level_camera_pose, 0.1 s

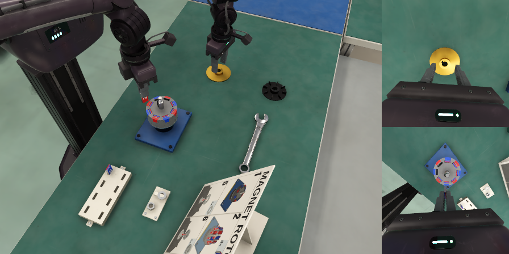R -136 623 551, -1 100 0, 51 0 -86, 4. L 90 767 800, 0 100 0, -57 0 -82, 48. Base. Camera 812, -1 82 57, 100 1 0
R466656388499600500551500414004 L522692450500600500443500418048 B500500500

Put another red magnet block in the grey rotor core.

R472660397500600500541500409000 L523692450
